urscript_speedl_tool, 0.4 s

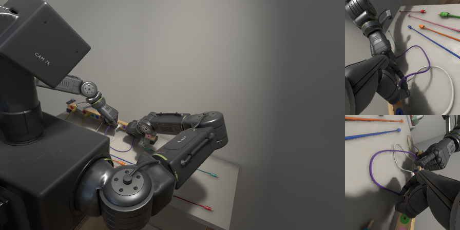R -77 618 823, 14 87 46, -93 -4 36, 0, tips 15 30 90, 16 45 92, 5 36 63, -8 34 55, -18 32 50. L -193 596 841, 8 97 21, -94 0 33, 2, tips 14 -28 91, 16 -47 92, 6 -37 55, -9 -35 49, -18 -34 45. Base. Camera 647, 8 50 86, 99 -16 0

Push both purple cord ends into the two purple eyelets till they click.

speedl(in_tool([-0.019, -0.001, 0.006, 0.00, 0.00, 0.00]), a=5) # right
rq_move(255) # right
set_thumb([0.000, 0.007, 0.000]) # right
set_index([0.002, -0.004, -0.002]) # right
set_middle([0.000, 0.000, 0.000]) # right
set_ring([0.000, 0.000, 0.000]) # right
set_little([0.000, 0.000, 0.000]) # right
speedl(in_tool([0.000, 0.000, 0.000, 0.00, 0.00, 0.00]), a=5) # left
rq_move(255) # left
set_thumb([0.002, -0.002, 0.000]) # left
set_index([0.000, 0.000, 0.000]) # left
set_middle([0.000, 0.000, 0.000]) # left
set_ring([0.000, 0.000, 0.000]) # left
set_little([0.000, 0.000, 0.000]) # left
set_base([0.000, 0.000, 0.000])
